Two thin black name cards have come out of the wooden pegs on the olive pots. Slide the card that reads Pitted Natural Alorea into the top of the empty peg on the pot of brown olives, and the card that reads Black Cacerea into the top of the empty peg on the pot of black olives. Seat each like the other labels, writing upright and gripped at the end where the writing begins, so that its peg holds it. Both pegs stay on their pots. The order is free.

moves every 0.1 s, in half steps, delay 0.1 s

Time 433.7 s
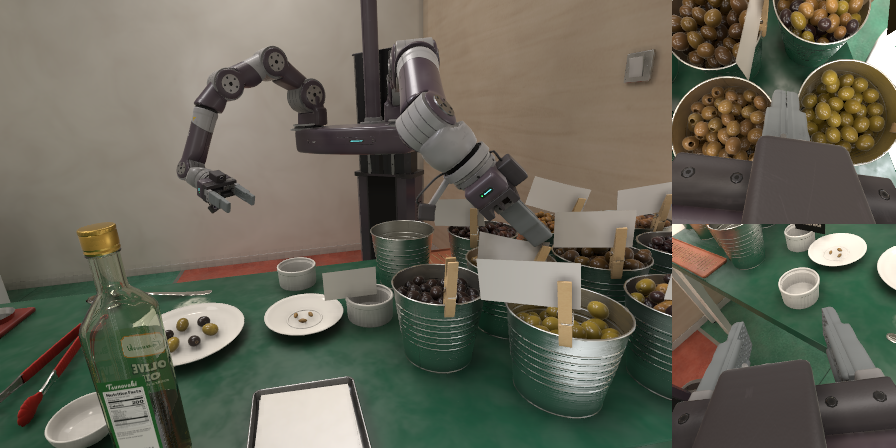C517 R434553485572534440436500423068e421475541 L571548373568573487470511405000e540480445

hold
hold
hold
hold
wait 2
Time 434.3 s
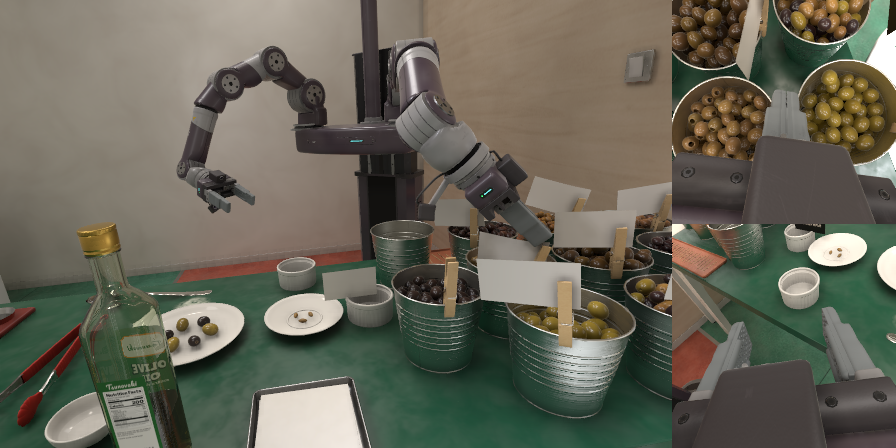C517 R434553485572534440436500423068e421475541 L571548373568573487470511405000e540480445

hold
hold
hold
hold
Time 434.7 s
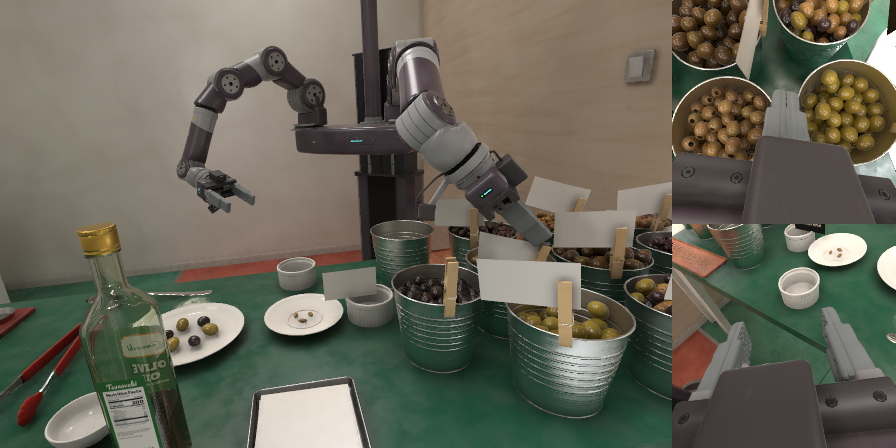C517 R434553485572534440436500423068e421475541 L571548373568573487470511405000e540480445

hold
hold
hold
hold
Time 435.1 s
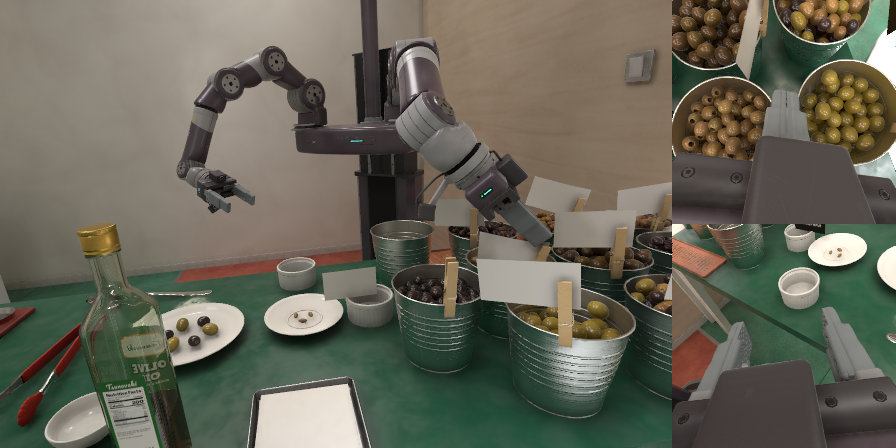C517 R434553485572534440436500423068e421475541 L571548373568573487470511405000e540480445

hold
hold
hold
hold
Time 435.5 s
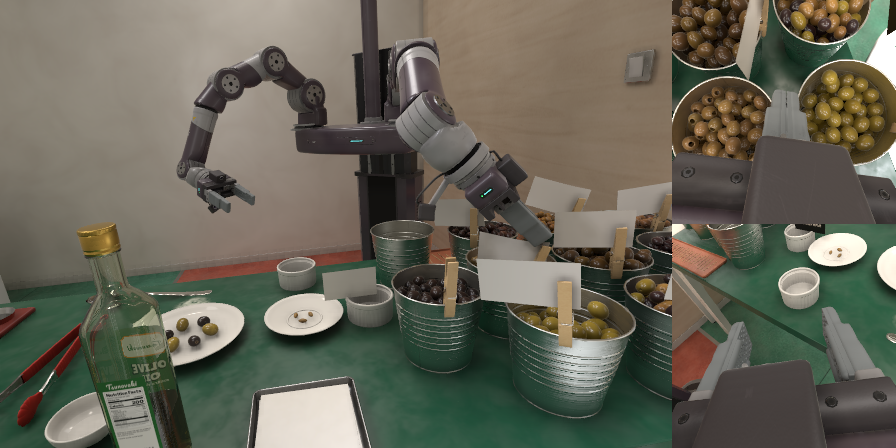C517 R434553485572534440436500423068e421475541 L571548373568573487470511405000e540480445

hold
hold
hold
hold
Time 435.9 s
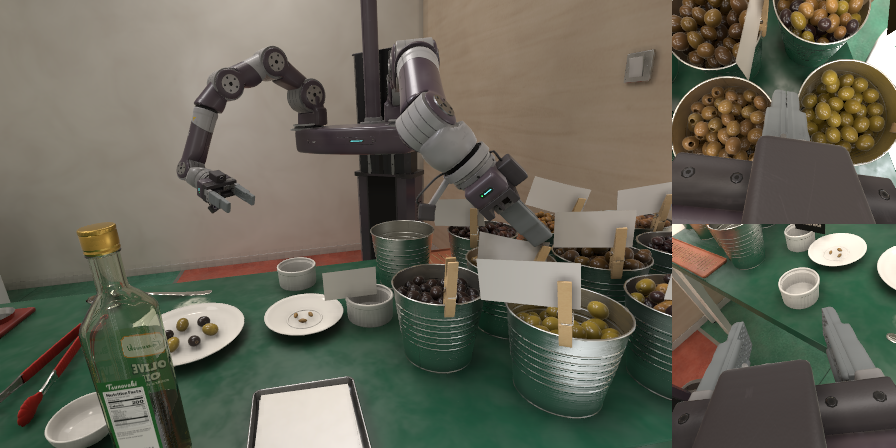C517 R434553485572534440436500423068e421475541 L571548373568573487470511405000e540480445

hold
hold
hold
hold
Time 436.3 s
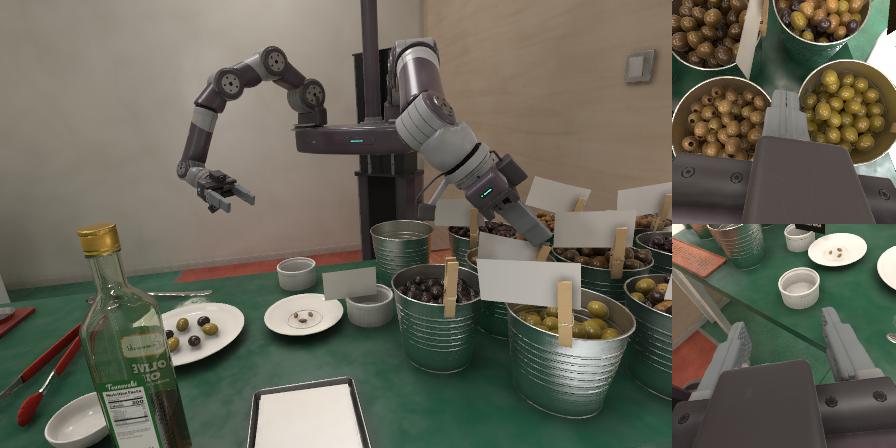C517 R434553485572534440436500423068e421475541 L571548373568573487470511405000e540480445

hold
hold
hold
hold
hold
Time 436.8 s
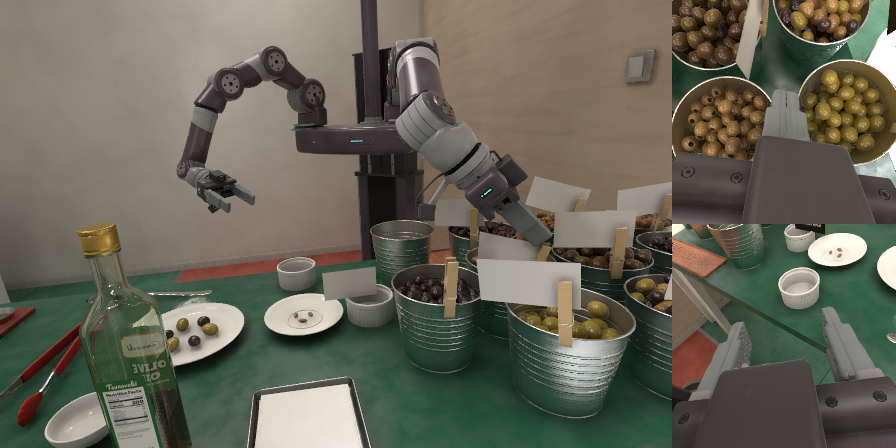C517 R434553485572534440436500423068e421475541 L571548373568573487470511405000e540480445

hold
hold
hold
hold
hold
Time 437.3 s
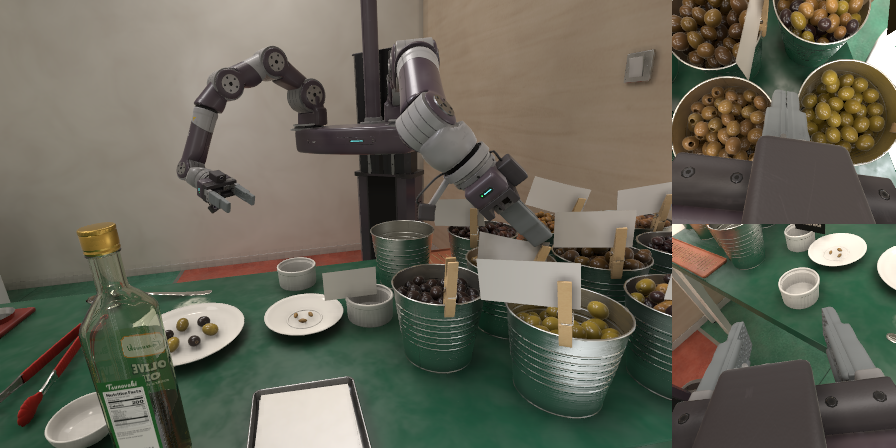C517 R434553485572534440436500423068e421475541 L571548373568573487470511405000e540480445

hold
hold
hold
hold
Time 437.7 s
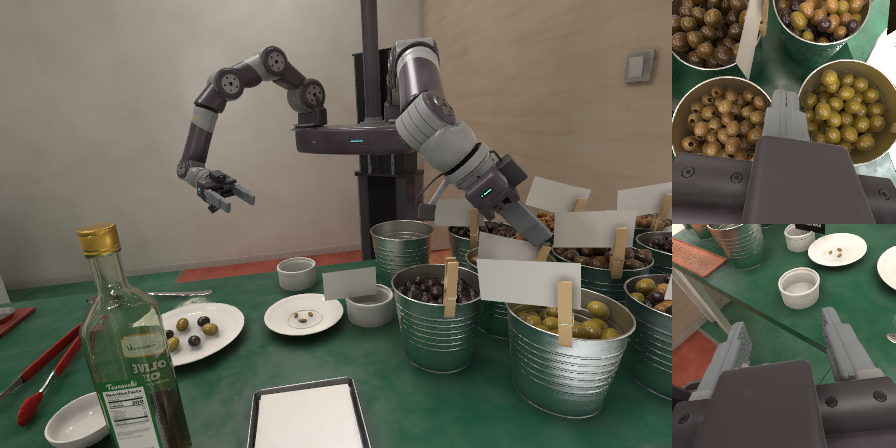C517 R434553485572534440436500423068e421475541 L571548373568573487470511405000e540480445

hold
hold
hold
L497496503
L495494503
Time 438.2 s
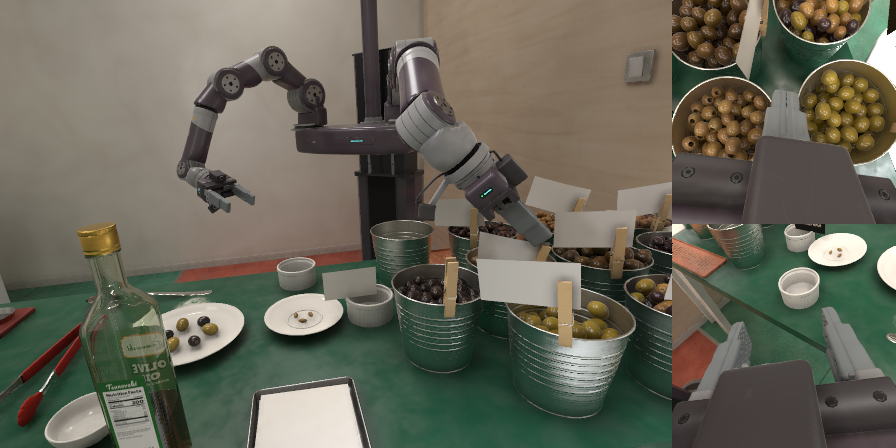C517 R434553485572534440436500423068e421475541 L571548373568573487470511405000e540480445

L492492503
L488490505
L483490507
L482490508
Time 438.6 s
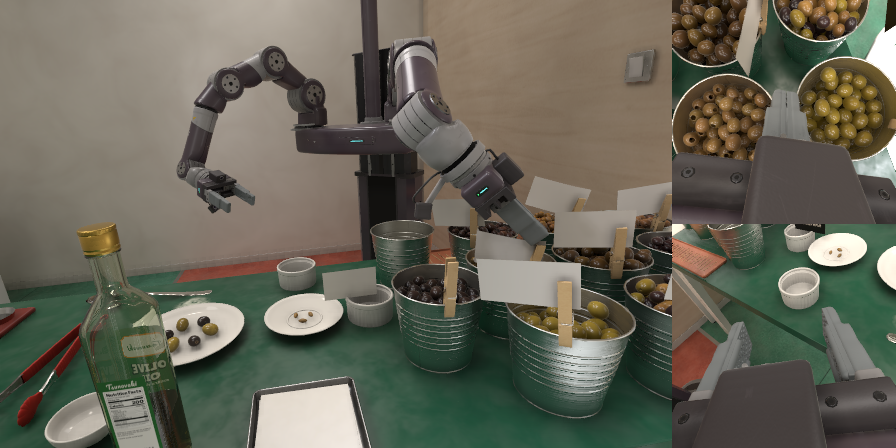C517 R434553485572534440436500423068e421475541 L570547373568573487470511405000e539479445

L481490510
L481488510
L482482511
L488478511
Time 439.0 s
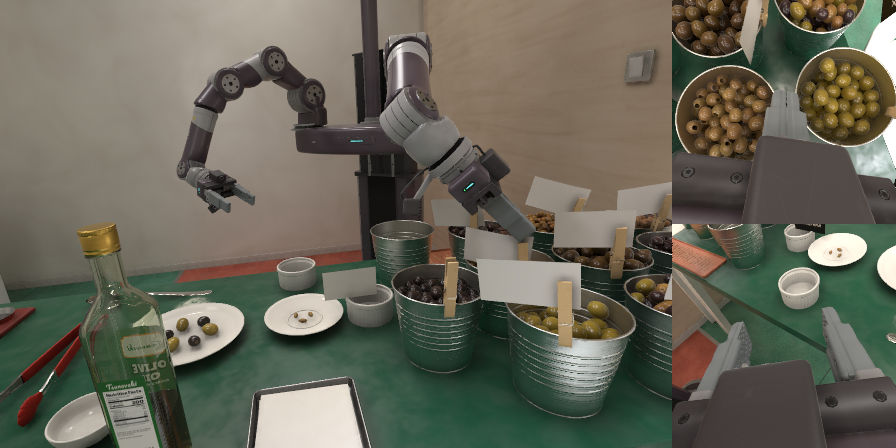C517 R434553485572534440436500423068e421475541 L566545374568573487470511405000e537477445

L494484510
hold
hold
hold
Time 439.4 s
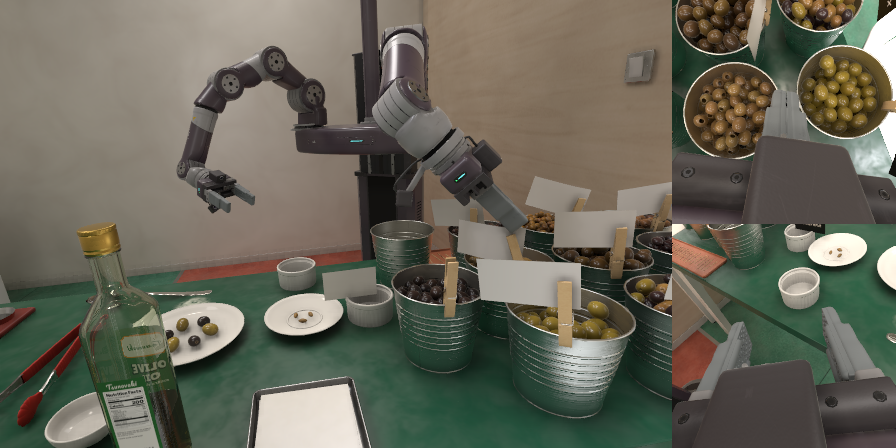C517 R434553485572534440436500423068e421475541 L564543376567573487470511405000e536474446

hold
L503498503
L507500501
L511500502
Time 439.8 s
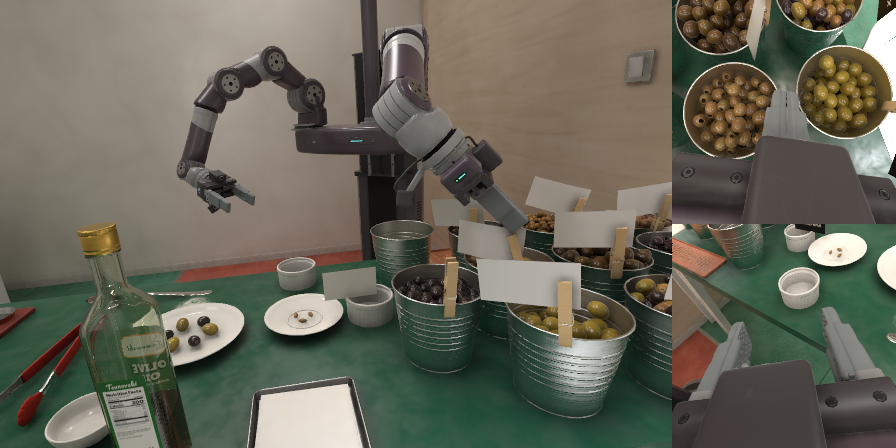C517 R434553485572534440436500423068e421475541 L564543375567573487470511405000e536474446

L511502502
L511502502
L510502501
hold
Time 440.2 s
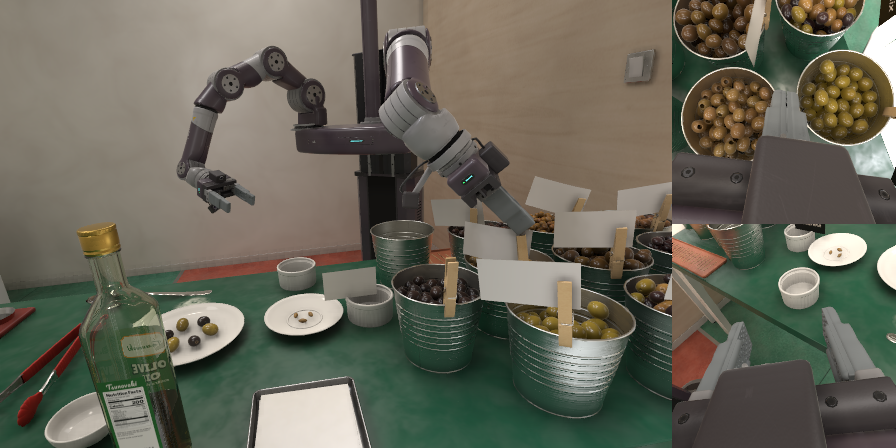C517 R434553485572534440436500423068e421475541 L566543375567573487470511405000e537475446

L503498503
hold
hold
hold
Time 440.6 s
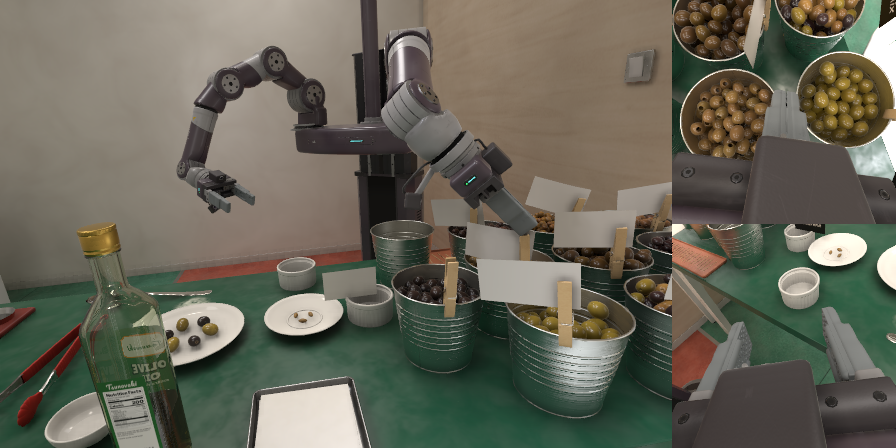C517 R434553485572534440436500423068e421475541 L567544375567573487470511405000e538475446

L503496503
L506496502
L509496502
L510498501
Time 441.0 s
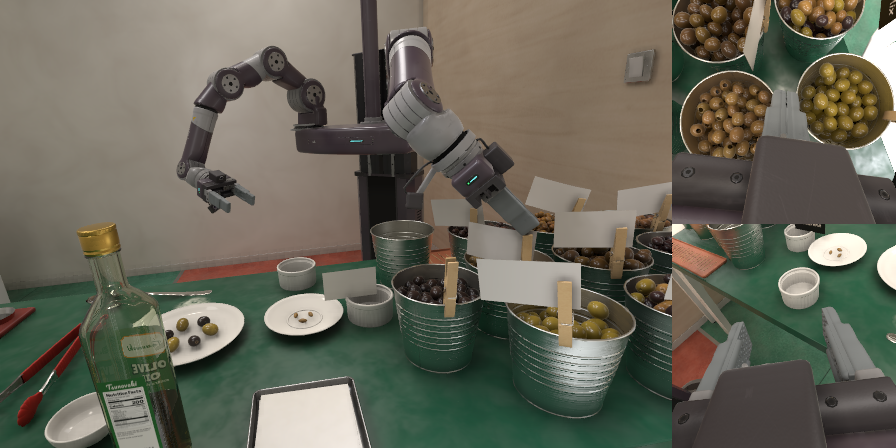C517 R434553485572534440436500423068e421475541 L567544374567573487470511405000e538475446

L511498499
L510498501
L506498502
hold
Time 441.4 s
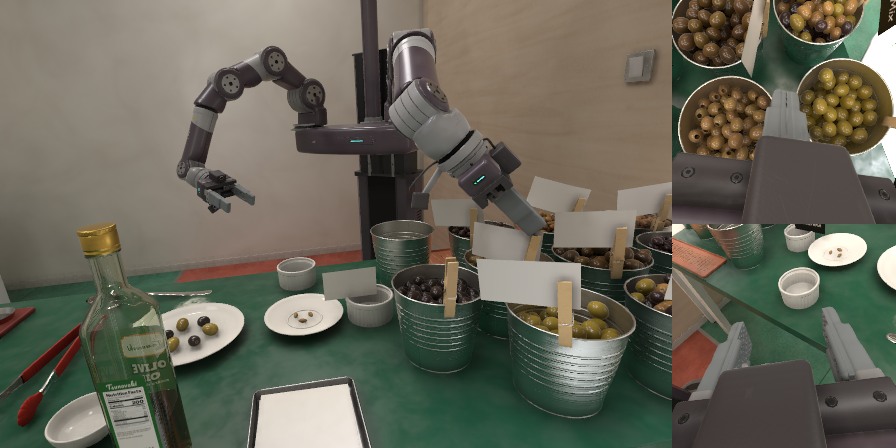C517 R434553485572534440436500423068e421475541 L569544374567573487470511405000e539476445

hold
L502498504500498506500
L502498507502494510500
L502496507501492511500
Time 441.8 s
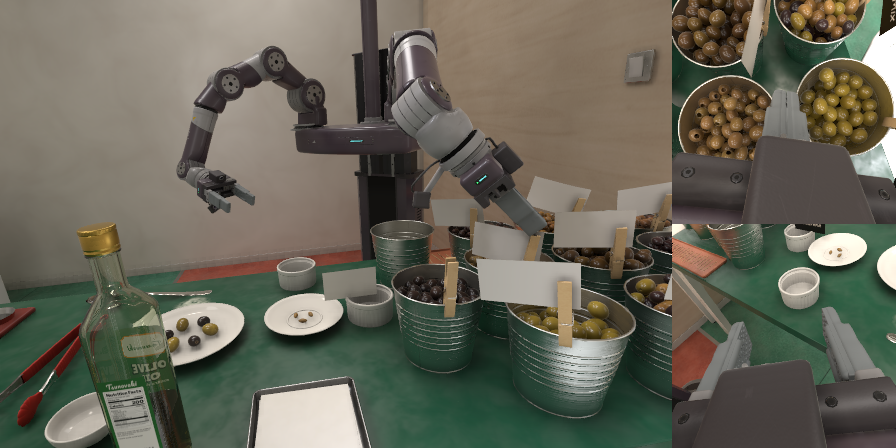C517 R434553485572534440436500423068e421475541 L570544374566574488471510405000e540476445

L500496506499492513500
L502496507499492513500
L502498507501494511500
L502498507501496508500
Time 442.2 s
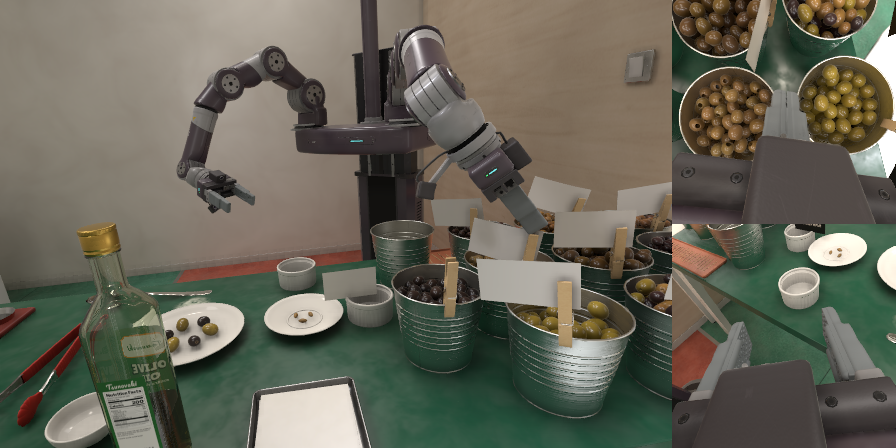C517 R434553485572534440436500423068e421475541 L570544374559580491475508403000e542475445

L500498506
hold
hold
hold
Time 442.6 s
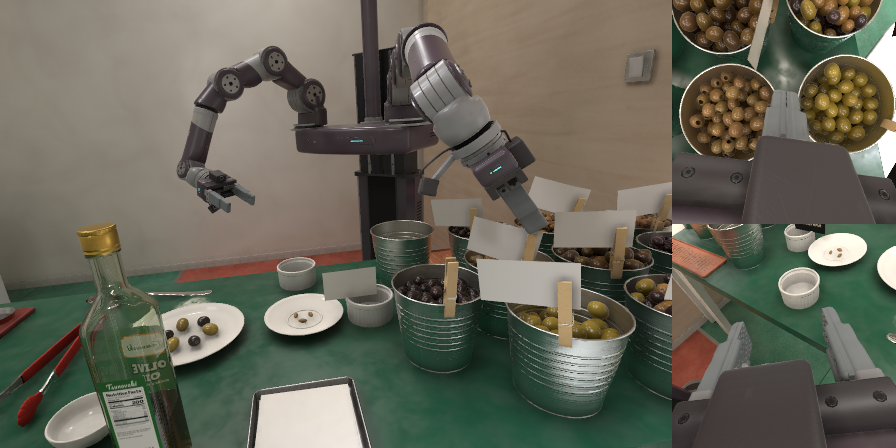C517 R434553485572534440436500423068e421475541 L570544375557582492476507403000e543475445

hold
L500496503
L500494503
L500492503
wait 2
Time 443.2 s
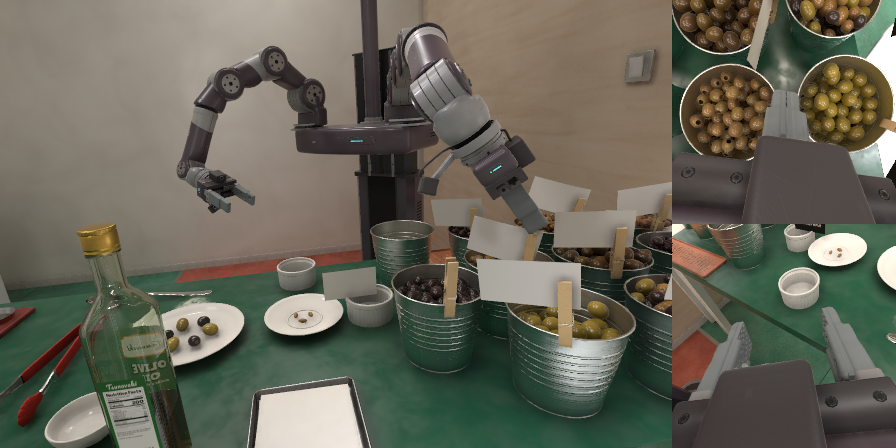C517 R434553485572534440436500423068e421475541 L570543374557582492476507403000e543475445

L500496503
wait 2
L500498503
hold
L500500500
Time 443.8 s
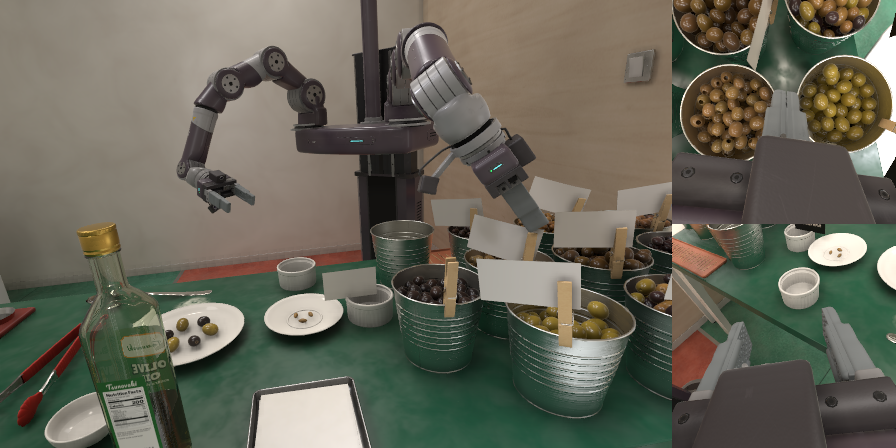C517 R434553485572534440436500423068e421475541 L570543374557582492476507403000e543475445

hold
hold
hold
hold
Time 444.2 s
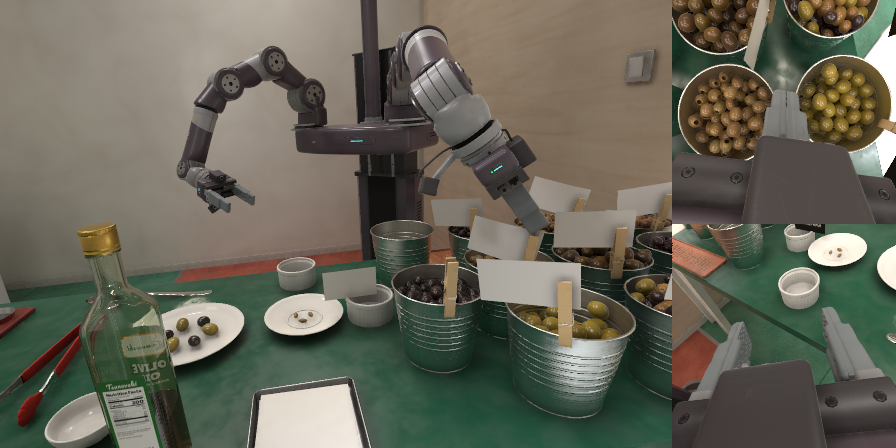C517 R434553485572534440436500423068e421475541 L570543374557582492476507403000e543477444

hold
hold
L497496503
hold
L497496503
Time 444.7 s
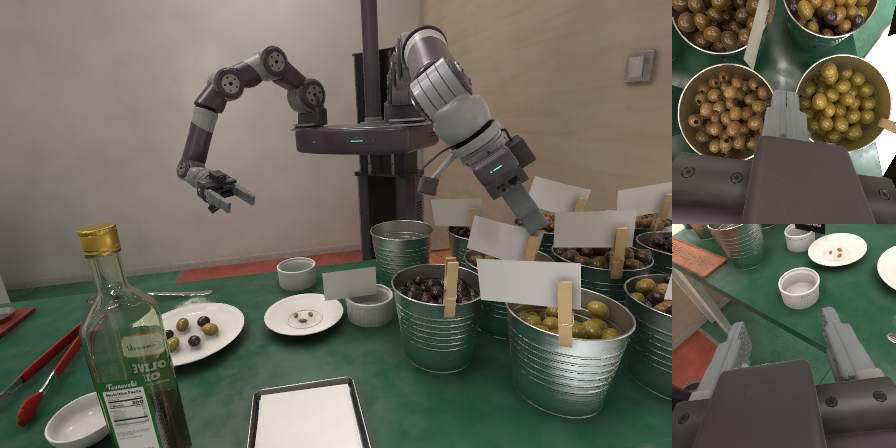C517 R434553485572534440436500423068e421475541 L569543374557582492476507403000e543477444

L497496503
L496494505
L496494505
hold
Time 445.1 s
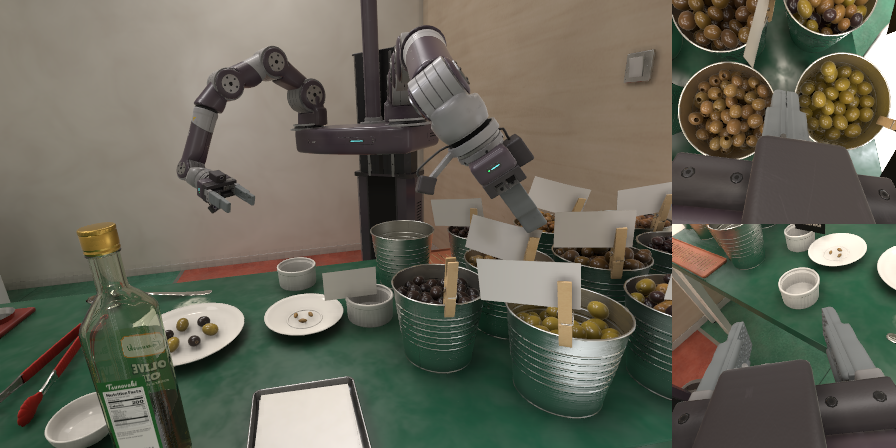C517 R434553485572534440436500423068e421475541 L569543374557582492476507403000e542477444

L499498504
hold
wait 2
L497496503
L495494503
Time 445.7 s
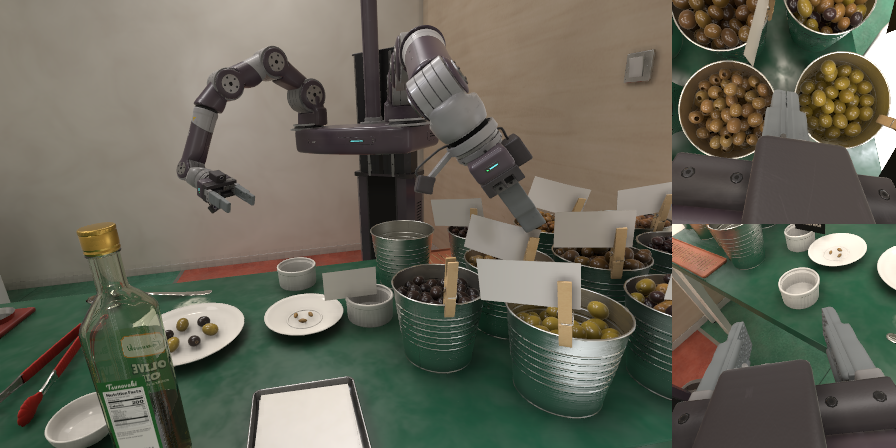C517 R434553485572534440436500423068e421475541 L568543374557582492476507403000e542477444

L492492503
L489490504
L488490505
L486490504
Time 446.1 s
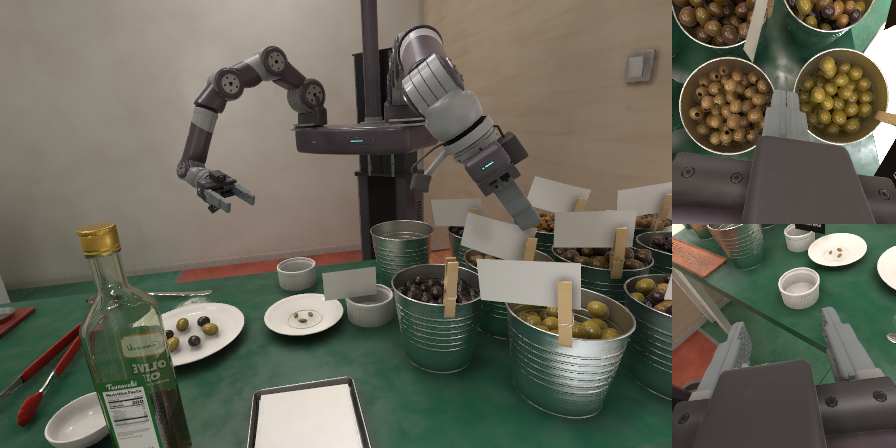C517 R434553485572534440436500423068e421475541 L567542374557582492476507403000e541477445

L485488505
L486486507
L492490506
L498496506
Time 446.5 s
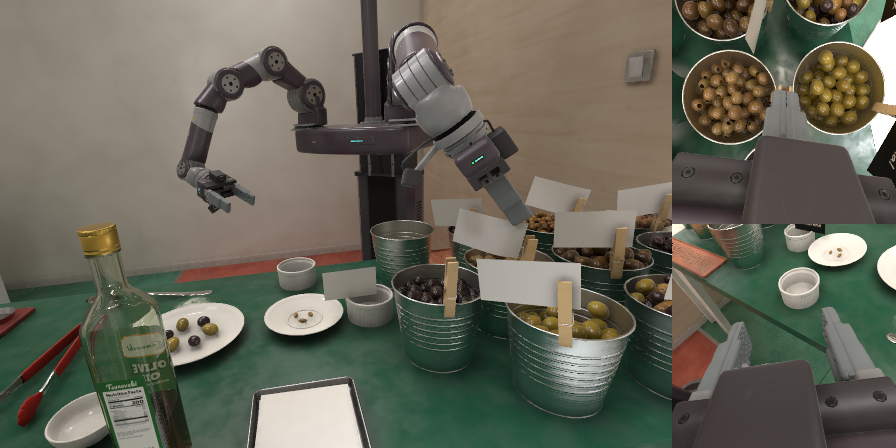C517 R434553485572534440436500423068e421475541 L563540374557582492476507403000e540476445

hold
hold
L500502503498498506500
L500506503495494512500
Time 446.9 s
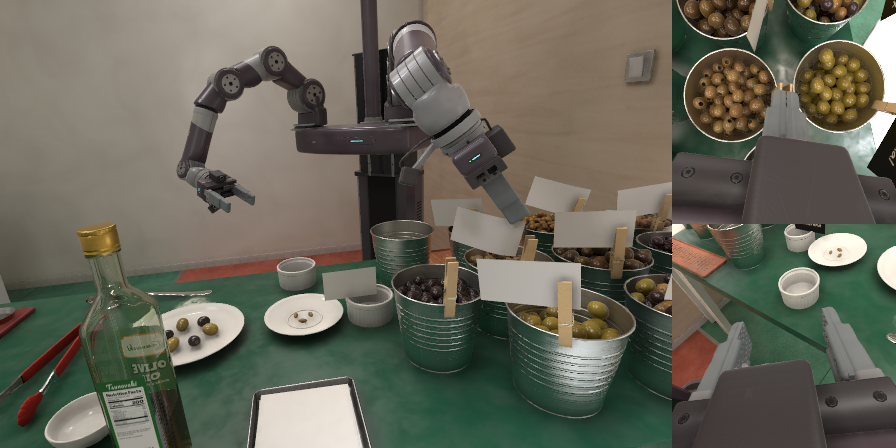C517 R434553485572534440436500423068e421475541 L563540374557582492476507403000e539475445

L502508501494492519500
L500512500492490525500
L502512501492490525500
L502510501493492520500
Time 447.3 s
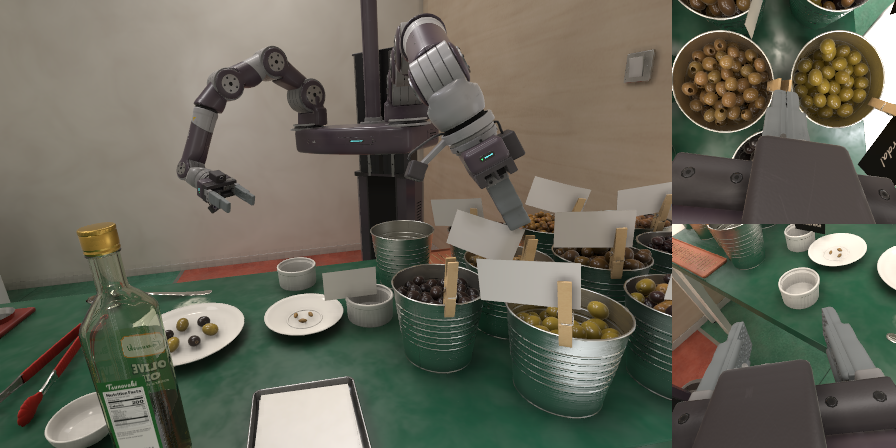C517 R434553485572534440436500423068e421475541 L563542374545589491482499402000e543473445

L500510503494494513500
L503508503496498507500
L505508504499500504500
L505506504
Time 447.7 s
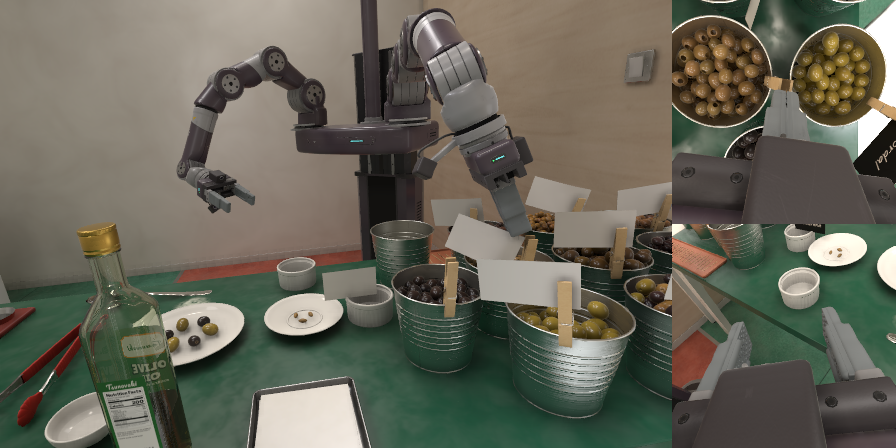C517 R434553485572534440436500423068e421475541 L564545373537592489486494401000e546470445

L505502504
hold
hold
hold
L499500504
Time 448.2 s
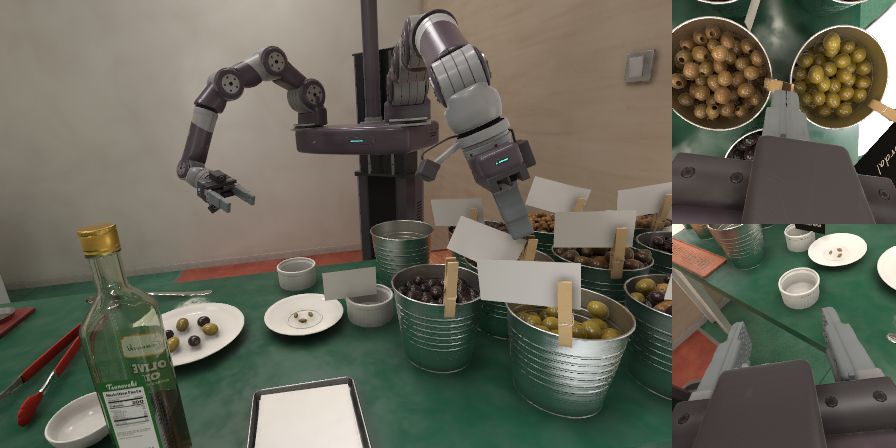C517 R434553485572534440436500423068e421475541 L564546373537592489486494401000e546470445

L499502504
L502502504
L502500504
hold
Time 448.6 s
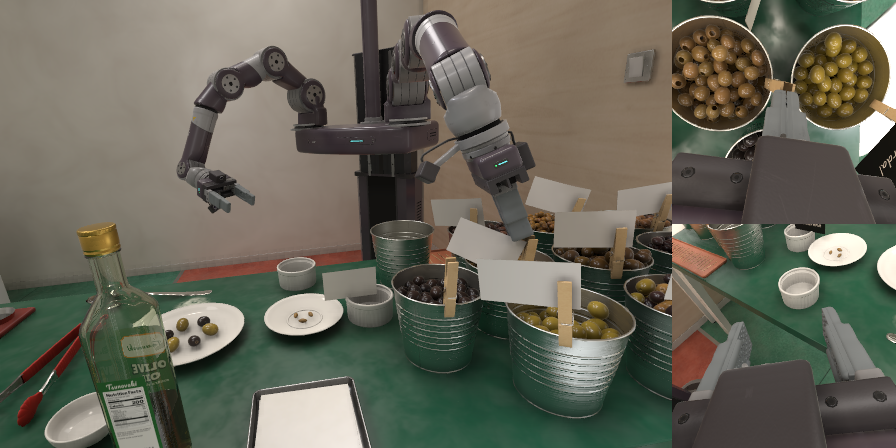C517 R434553485572534440436500423068e421475541 L564547374537592489486494401000e546470445

L500498503
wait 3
L499498504
hold
L500498503
hold
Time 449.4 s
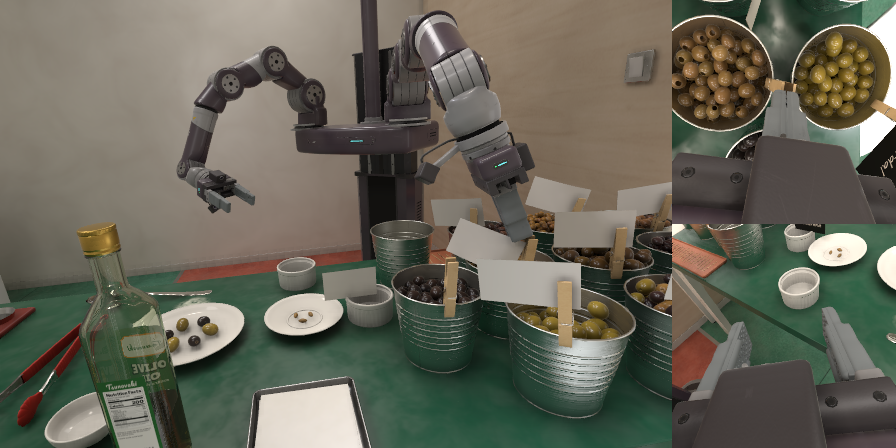C517 R434553485572534440436500423068e421475541 L564547374537592489486494401000e546470445

hold
L500500503
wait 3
L500502503
hold
hold
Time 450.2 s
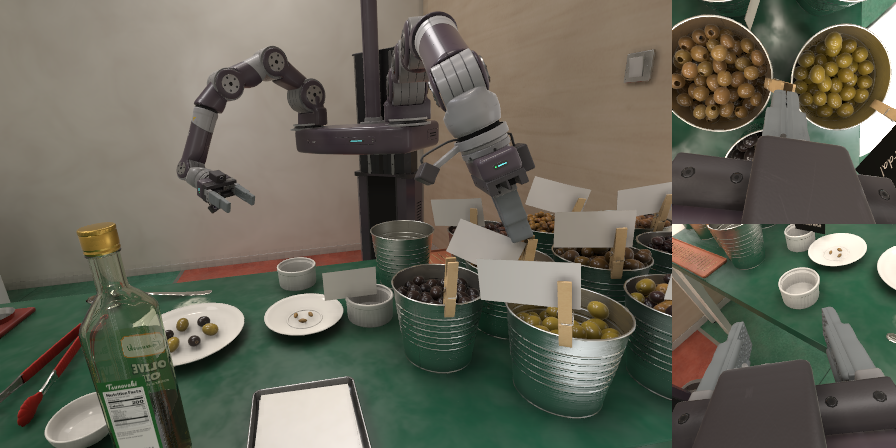C517 R434553485572534440436500423068e421475541 L564547374537592489486494401000e546471445

L502502504
hold
hold
L502504504
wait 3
L502506504
hold
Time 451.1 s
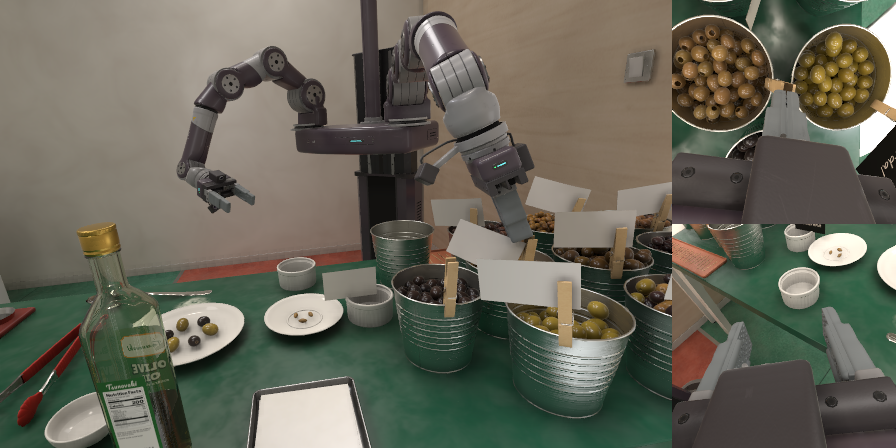C517 R434553485572534440436500423068e421475541 L564547374537592489486494401000e546470445

hold
hold
hold
hold
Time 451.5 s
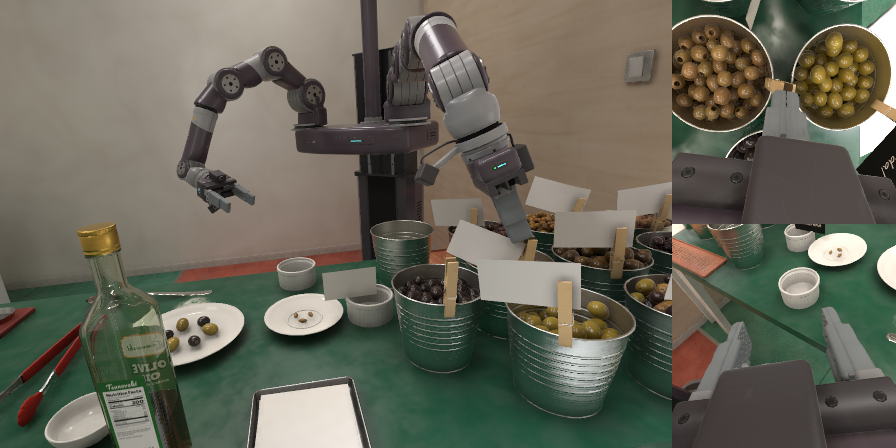C517 R434553485572534440436500423068e421475541 L564547374537592489486494401000e546470445

hold
L502502504
hold
hold
L502500504
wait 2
L500498503
hold
L500496503
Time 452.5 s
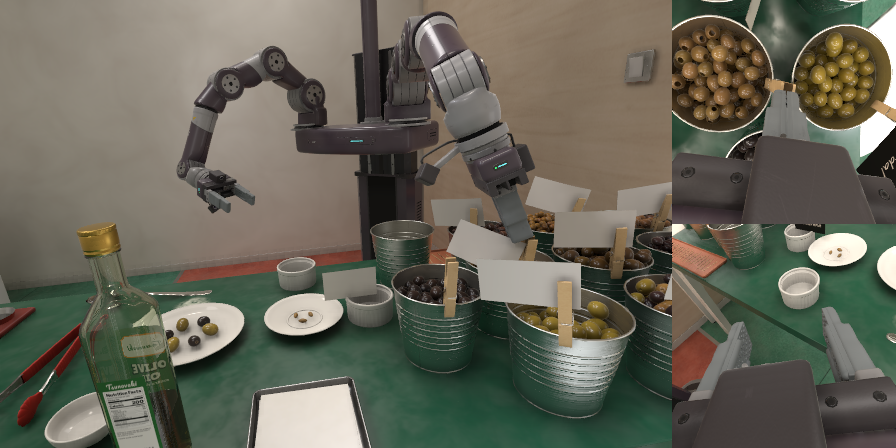C517 R434553485572534440436500423068e421475541 L564547374537592489486494401000e546470445

L500494503
L499490502
L496486502
L493482505
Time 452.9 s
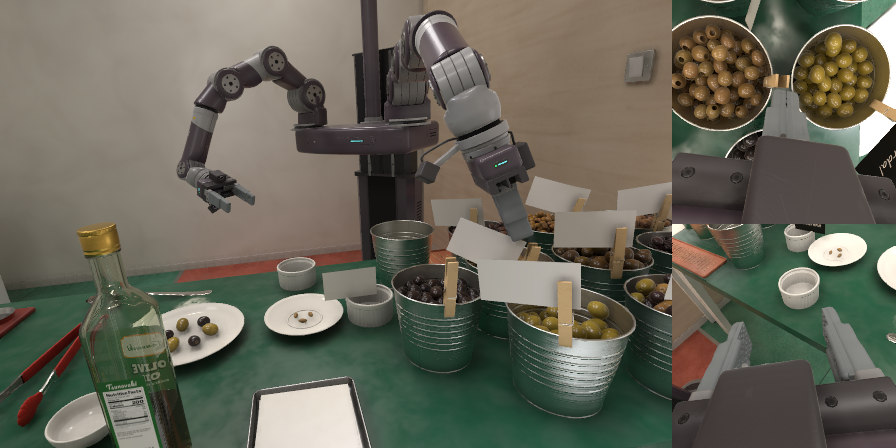C517 R434553485572534440436500423068e421475541 L564546374537592489486494401000e546470445

L490476505
L489476506
L492484506
hold
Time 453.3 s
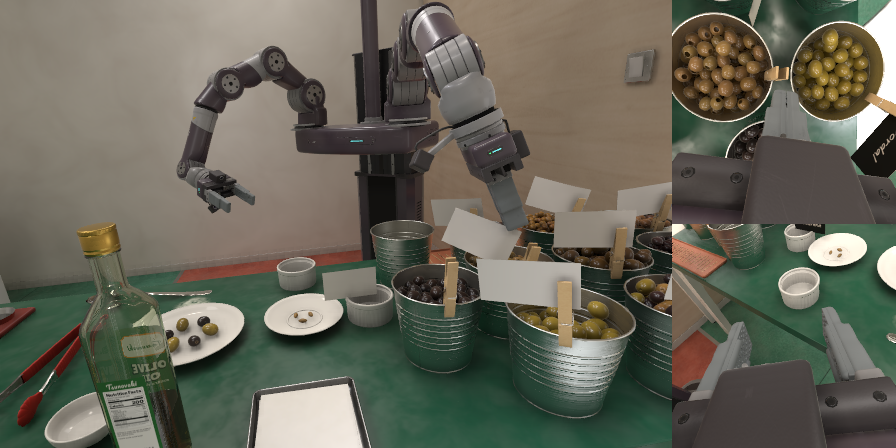C517 R434553485572534440436500423068e421475541 L562542374537592489486494401000e545467446

hold
hold
hold
hold
L500496503
